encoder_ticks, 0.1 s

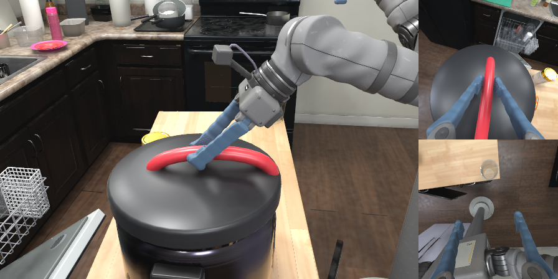R joints 148 48 -99 104 -103 148 -172, 340 -240 1340, 0 0 -100, -10 -100 0, 124. L joints 104 46 -86 59 -115 76 -15, 792 427 1203, 68 -8 -73, -11 -99 0, 24. Camera 803 997 1543, -4 -88 -48, -100 7 -3
3735,2600,917,3235,880,3733,90,124,3235,2577,1068,2715,743,2911,1879,24

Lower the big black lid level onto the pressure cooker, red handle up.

3736,2600,917,3235,880,3733,90,124,3233,2577,1068,2716,743,2909,1880,50
